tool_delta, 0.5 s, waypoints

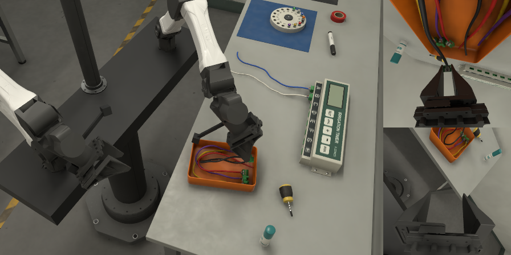R -170 832 513, 66 75 -6, 39 -41 -83, 75. L 173 880 558, 64 69 -34, 15 32 93, 19. Camera 966, 1 80 60, 100 -2 0

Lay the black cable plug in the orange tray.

R500500500500500500500 L530538525489512496490
